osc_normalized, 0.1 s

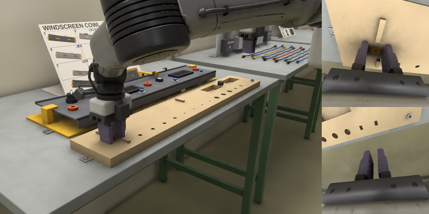R 430 -240 154, 0 0 -100, 0 -100 0, 13. L 425 449 12, 0 0 -100, 9 -100 0, 31. Base. Camera -137 873 344, 64 -69 -34, -73 -69 2

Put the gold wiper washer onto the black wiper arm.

[0.000, 0.000, 0.000, 0.000, 0.000, 0.000, 0.72, 0.000, 0.000, 0.000, 0.000, 0.000, 0.000, 1.00, 0.000, 0.000, 0.000]
